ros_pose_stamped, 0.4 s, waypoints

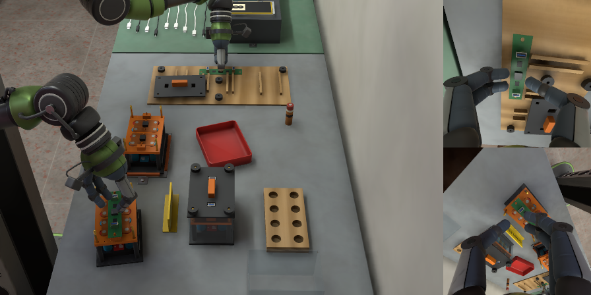R 338 -220 172, 0 0 -100, -94 34 0, 23, tips 0 -20 145, 12 19 147, -12 20 147. L 422 461 22, 0 0 -100, 19 -98 0, 23, tips 0 21 129, 12 -20 131, -12 -20 131. Base. Camera 685 -898 1004, -14 71 -69, 98 19 0
right_pose: {position: {x: 0.3384, y: -0.2203, z: 0.1722}, orientation: {x: -0.574, y: 0.819, z: 0.002, w: 0.000}}
right_gripper: {position: 0.0225}
right_thumb: {thumb_x: 0.0000, thumb_y: -0.0203, thumb_z: 0.1452}
right_index: {index_x: 0.0115, index_y: 0.0191, index_z: 0.1467}
right_middle: {middle_x: -0.0115, middle_y: 0.0195, middle_z: 0.1469}
left_pose: {position: {x: 0.4216, y: 0.4613, z: 0.0223}, orientation: {x: 0.995, y: 0.096, z: 0.000, w: 0.000}}
left_gripper: {position: 0.0235}
left_thumb: {thumb_x: 0.0000, thumb_y: 0.0208, thumb_z: 0.1293}
left_index: {index_x: 0.0115, index_y: -0.0195, index_z: 0.1307}
left_middle: {middle_x: -0.0115, middle_y: -0.0200, middle_z: 0.1308}
base: {forward: 0.0000, left: 0.0000, turn_left: 0.000}

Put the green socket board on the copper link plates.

right_pose: {position: {x: 0.3383, y: -0.2202, z: 0.1723}, orientation: {x: -0.575, y: 0.818, z: 0.003, w: 0.002}}
right_gripper: {position: 0.0231}
right_thumb: {thumb_x: 0.0000, thumb_y: -0.0204, thumb_z: 0.1451}
right_index: {index_x: 0.0115, index_y: 0.0198, index_z: 0.1467}
right_middle: {middle_x: -0.0115, middle_y: 0.0203, middle_z: 0.1469}
left_pose: {position: {x: 0.4234, y: 0.4616, z: 0.0045}, orientation: {x: 0.996, y: 0.094, z: 0.002, w: 0.002}}
left_gripper: {position: 0.0236}
left_thumb: {thumb_x: 0.0000, thumb_y: 0.0202, thumb_z: 0.1292}
left_index: {index_x: 0.0115, index_y: -0.0196, index_z: 0.1306}
left_middle: {middle_x: -0.0115, middle_y: -0.0201, middle_z: 0.1307}
base: {forward: 0.0000, left: 0.0002, turn_left: 0.000}
